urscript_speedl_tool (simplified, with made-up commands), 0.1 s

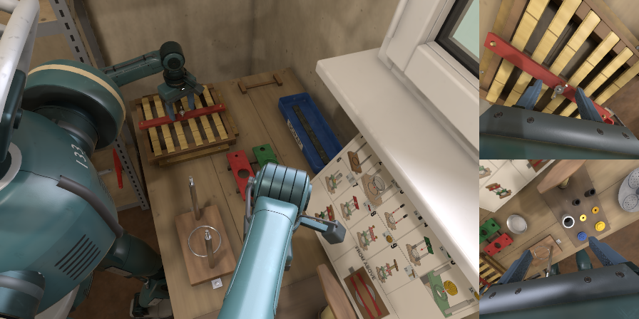R 57 573 226, 0 100 0, -2 0 -100, 110. L -175 784 781, 0 100 0, -74 0 -67, 64. Base. Camera 845, 1 80 60, 100 -1 0

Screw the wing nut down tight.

right: speedl(in_tool([0.000, 0.000, 0.000, 0.00, 0.00, 0.00]), a=5)
right: rq_move(0)
left: speedl(in_tool([0.000, 0.000, 0.000, 0.00, 0.01, -2.06]), a=5)
left: rq_move(106)
set_base([0.000, 0.000, 0.00])
